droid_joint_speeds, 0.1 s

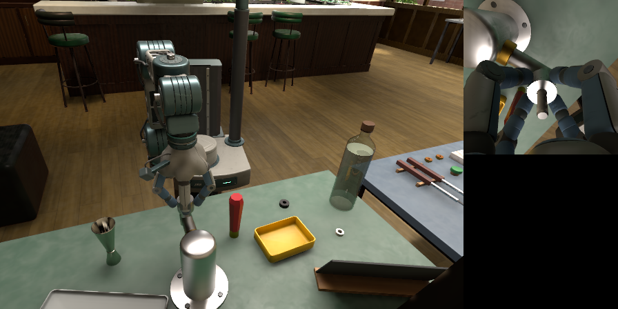R joints 49 -61 1 95 1 85 -168, 489 -60 1103, 0 0 -100, -100 2 0, 36, tips 0 -27 157, 29 0 157, 0 28 158, -26 0 158. Torso joints 582. Base. Camera 987 -55 1556, -82 16 -55, 17 98 4

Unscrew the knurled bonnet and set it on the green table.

[-0.01, 0.01, 0.01, -0.01, 0.01, 0.00, 0.00, 0.72, 0.000, -0.031, 0.002, 0.028, 0.000, -0.007, 0.000, 0.029, -0.007, -0.051, 0.000, -0.004, 0.000, 0.000, 0.000, 0.00]
